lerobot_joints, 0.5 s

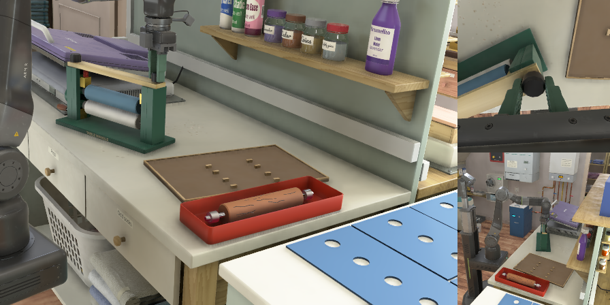R joints -10 20 70 0 90 -161, 524 17 202, 0 0 -100, -16 -99 0, 31. Torso joints 354. Camera -444 -1162 570, 69 64 -35, 70 -71 7
{"j1.pos": -10.3, "j2.pos": 19.9, "j3.pos": 70.2, "j4.pos": -0.2, "j5.pos": 90.0, "j6.pos": -160.5, "grip.pos": 28, "t1.pos": 354.3}

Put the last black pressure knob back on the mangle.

{"j1.pos": -10.4, "j2.pos": 20.1, "j3.pos": 69.9, "j4.pos": 0.0, "j5.pos": 90.0, "j6.pos": -113.4, "grip.pos": 0, "t1.pos": 354.2}
